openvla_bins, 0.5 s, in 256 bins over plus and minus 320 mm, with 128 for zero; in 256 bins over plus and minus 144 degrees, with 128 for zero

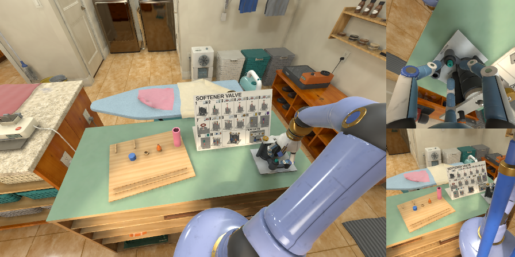R 394 127 765, 0 66 75, -28 -72 64, 42, tips 0 -29 147, 25 15 147, -25 15 147. Base. Camera 750, 0 -69 -72

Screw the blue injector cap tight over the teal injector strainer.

97 114 118 129 128 127 75 128 128 128 128 128 128 128 128 128 128 128 128
